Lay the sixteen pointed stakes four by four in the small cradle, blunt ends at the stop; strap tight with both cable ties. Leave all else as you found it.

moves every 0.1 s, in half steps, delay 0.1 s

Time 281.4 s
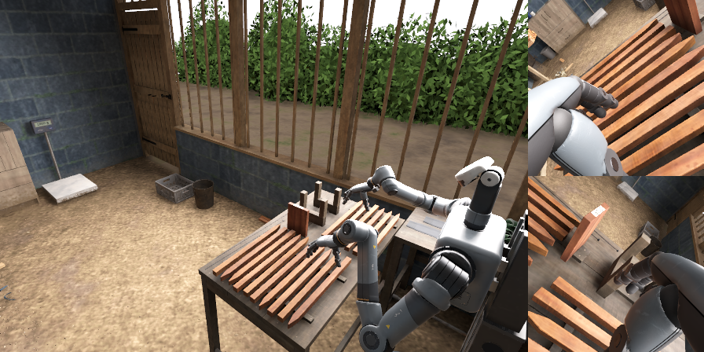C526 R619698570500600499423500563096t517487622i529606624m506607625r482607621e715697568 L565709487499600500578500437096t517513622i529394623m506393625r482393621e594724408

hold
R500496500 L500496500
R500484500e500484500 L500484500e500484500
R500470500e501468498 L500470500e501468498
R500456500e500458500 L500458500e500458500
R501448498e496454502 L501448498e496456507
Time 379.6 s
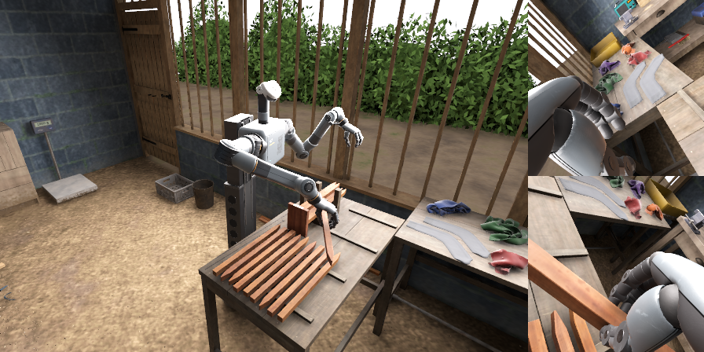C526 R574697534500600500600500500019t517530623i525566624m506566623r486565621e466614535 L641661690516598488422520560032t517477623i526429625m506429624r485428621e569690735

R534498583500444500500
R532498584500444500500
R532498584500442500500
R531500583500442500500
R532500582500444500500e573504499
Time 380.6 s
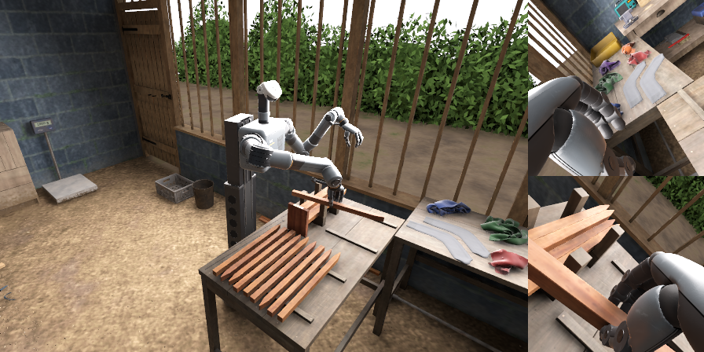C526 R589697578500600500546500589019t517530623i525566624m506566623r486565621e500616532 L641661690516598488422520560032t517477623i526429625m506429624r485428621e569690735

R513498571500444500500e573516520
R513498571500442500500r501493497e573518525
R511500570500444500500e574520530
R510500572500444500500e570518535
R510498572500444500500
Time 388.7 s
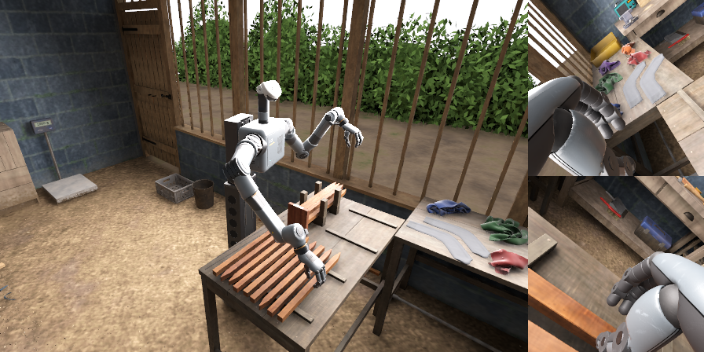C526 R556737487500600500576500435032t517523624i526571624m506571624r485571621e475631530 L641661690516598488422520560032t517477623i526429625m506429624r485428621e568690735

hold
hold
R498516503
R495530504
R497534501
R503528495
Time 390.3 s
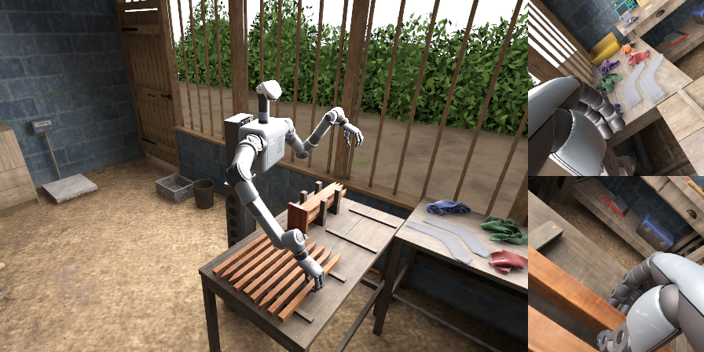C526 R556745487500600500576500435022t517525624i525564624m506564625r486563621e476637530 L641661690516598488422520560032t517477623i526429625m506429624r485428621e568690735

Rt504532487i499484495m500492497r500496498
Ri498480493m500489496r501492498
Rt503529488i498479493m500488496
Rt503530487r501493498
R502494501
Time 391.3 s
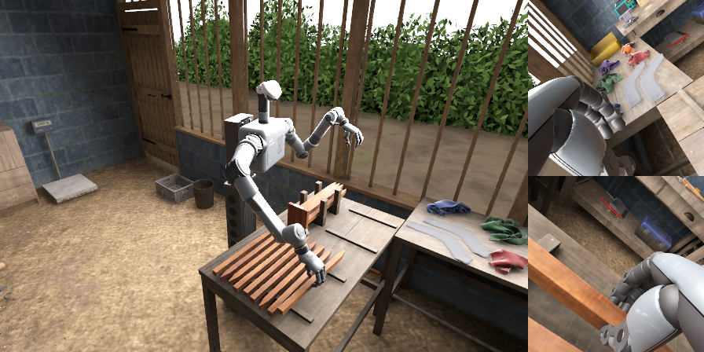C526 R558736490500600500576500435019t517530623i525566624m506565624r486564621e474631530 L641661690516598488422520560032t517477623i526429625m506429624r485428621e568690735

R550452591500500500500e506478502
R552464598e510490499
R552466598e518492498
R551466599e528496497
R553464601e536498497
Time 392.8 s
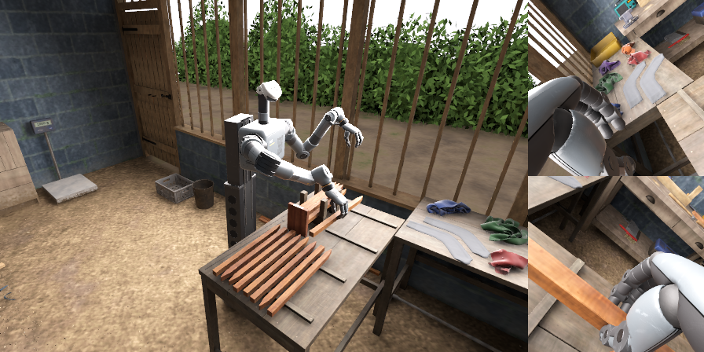C526 R596706569500600500575500434019t517530623i525566624m506565624r486564621e509625534 L641661690516598488422520560032t517477623i526429625m506429624r485428621e569691735

R533474609e580502539
R531474608e582502550
R527474610500498500500e577498554
R516478612e572500558
R496484613500498500500e564504560
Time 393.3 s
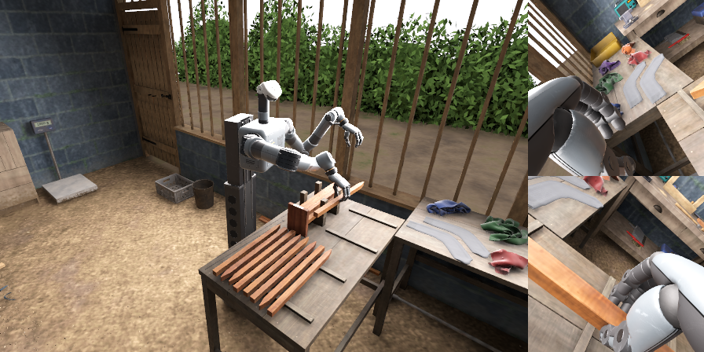C526 R605700598500600500576500435019t517530623i525566624m506565624r486564621e531625546 L641661690516598488422520560032t517477623i526429625m506429624r485428621e568690735

R477488610501496498500e553506557
R458506602501494498500e543516551
R451524590e538522547
R462556564502496501500e530536544
R480574537t502532486m500491497e520542531
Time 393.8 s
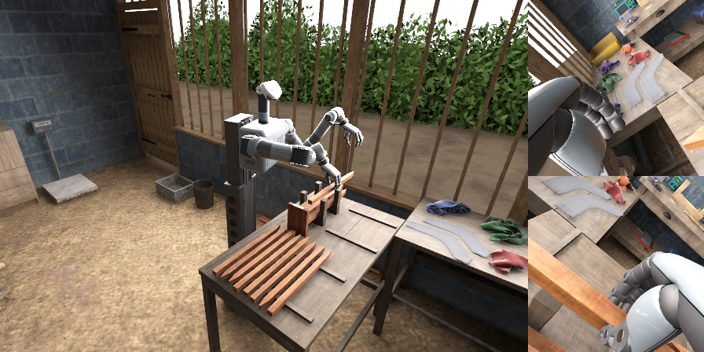C526 R598700627501600500578499437019t517530623i525566624m506565624r486564621e545629560 L641661690516598488422520560032t517477623i526429625m506429624r485428621e569691735

R490570515e513534521
R496550502
R498524499
R498506499
hold
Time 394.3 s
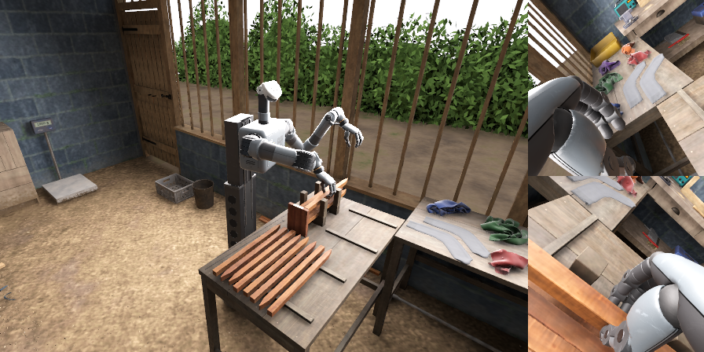C526 R595715632500600500578500438019t517530623i525566624m506566624r486565621e549636566 L641661690516598488422520560032t517477623i526429625m506429624r485428621e569691735

hold
R496508492
R493516486
R496520481500502500500
R499520480
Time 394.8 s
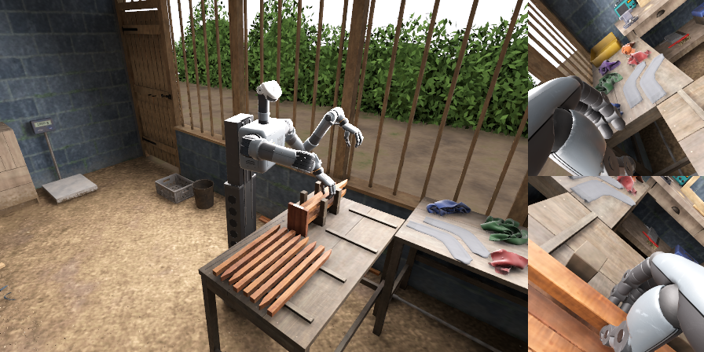C526 R594717631500600500578500438019t517530623i525566624m506566624r486565621e548637564 L641661690516598488422520560032t517477623i526429625m506429624r485428621e569691735

R497520486
R497516493
R499508497
hold
R498500499
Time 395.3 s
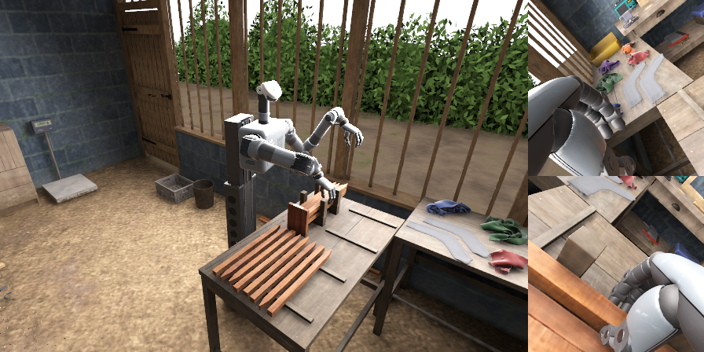C526 R594722628500600500578500437019t517530623i525566624m506566624r486565621e547640563 L641661690516598488422520560032t517477623i526429625m506429624r485428621e569691735

hold
R498500499t502524491i499486496m500493498r500495498
R497500498t501509498i500495499m500498499r500498500
R496500499t500499500i500501500m500501500r500501500
R496502499504500505500t500499500i500501500m500501500r500501500
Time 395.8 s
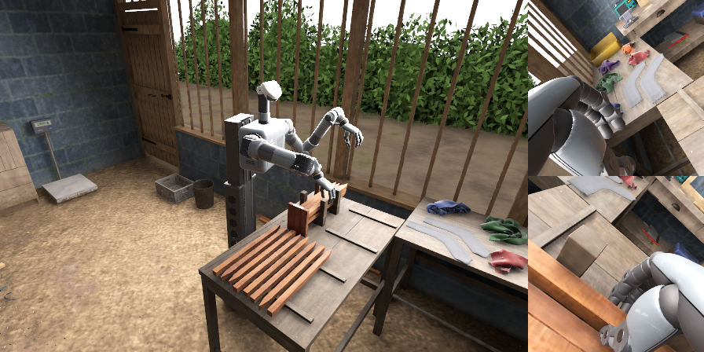C526 R594722628500600500578500437020t517529623i525566624m506566624r486565621e547640563 L641661690516598488422520560032t517477623i526429625m506429624r485428621e569691735

R496502499509500511500t499499500i500502500m500502500r500502500
R496504499515500517500t499498500i500502500m500502500r500502500
R496506502519500522500t500496500i500503500m500503500r500504500e488496482
R500508500521500526500t500495500i500502500r500504500
R502508501523500527500
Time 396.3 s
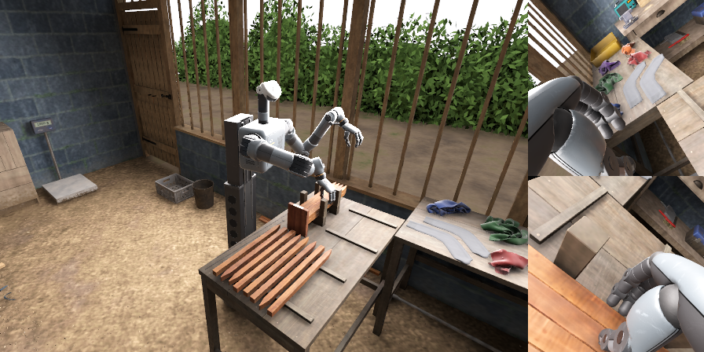C526 R592723628485598512576519438028t517526623i526571624m506570624r485569621e545640560 L641661690516598488422520560032t517477623i526429625m506429624r485428621e569690735

R502508501519500525500
R501506498515500520500
R502504497
R506496494498500499500i500497499
R504474498491500489500m500498499
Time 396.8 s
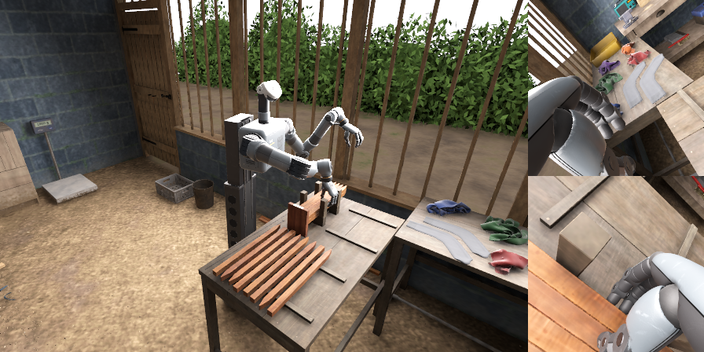C526 R593724628469592525571539442031t517523623i526571624m506571624r485571621e542641557 L641661690516598488422520560032t517477623i526429625m506429624r485428621e569690735

R500450500485502483500i500499500m500499500
R498420499479502474500m500501500e509448504
R503400495475504469500i500501501e508436506
R521402473474504471500e501440503
R540418445478504476500e488448489
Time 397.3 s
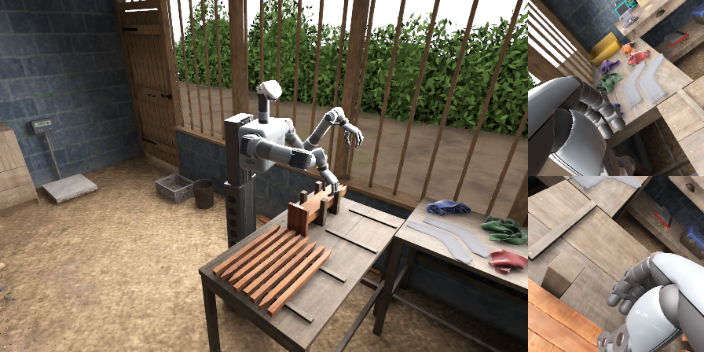C526 R595705626491599509576513436031t517523623i526570624m506571624r485571621e543631558 L641661690516598488422520560032t517477623i526429625m506429624r485428621e568690735

R545458415487502487500e469468467
R543492394496500495500
R517516381498500499500
R488522378
R464524384e414496438
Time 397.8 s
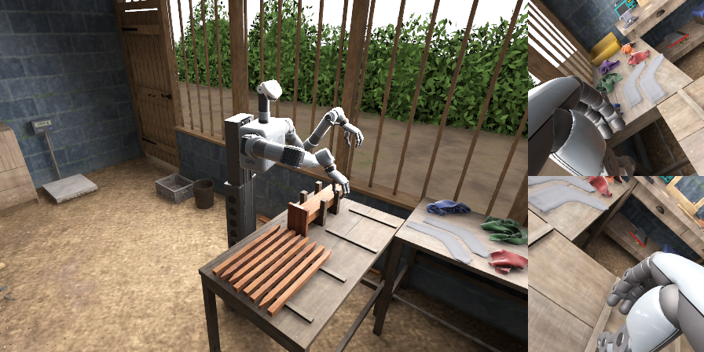C526 R603700600500600500576500435031t517523623i526570625m506571624r485571621e534624548 L642661690516598488422520560032t517477623i526429625m506429624r485428621e568690735

R455526388e410494447
R452528388e406496454
R452528386e403498461
R450526387e403496469
R445528391
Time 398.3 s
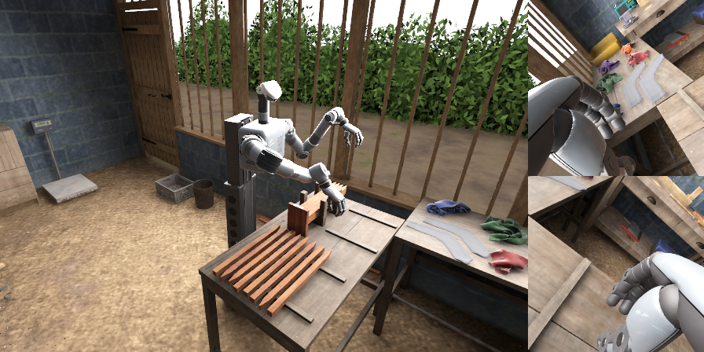C526 R591707568500600500576500434031t517523623i526570625m506571624r485571621e508623534 L641661690516598488422520560032t517477623i526429625m506429624r485428621e569691735

R442526393
R439526394
R438524395
R437524397
R435524396e433486510
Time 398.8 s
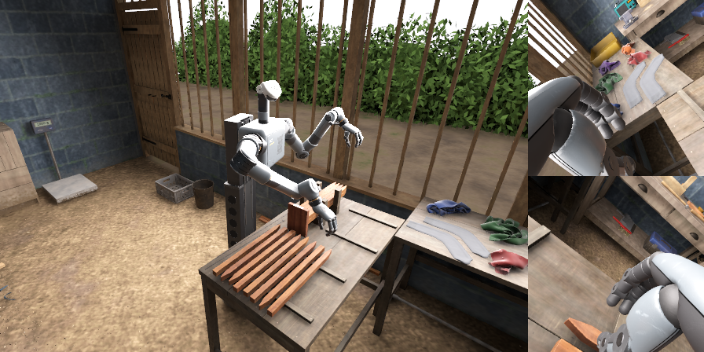C526 R575714539500600500576500435031t517523623i526570625m506571624r485571621e482622530 L641661690516598488422520560032t517477623i526429625m506429624r485428621e568690735

R435524399
R435524396500500500500i500501500
R434524398
R434526398
R438534403
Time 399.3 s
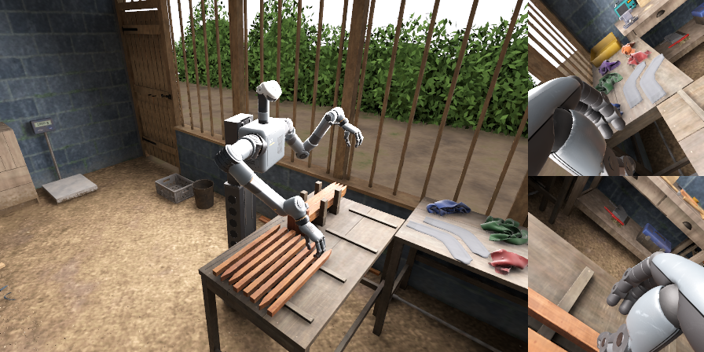C526 R557721511500600500576500435032t517523623i526571625m506571624r485571621e466620533 L641661690516598488422520560032t517477623i526429625m506429624r485428621e569690735

R447550414
R460562434
R477562463499498502500
R490550486
R497526498
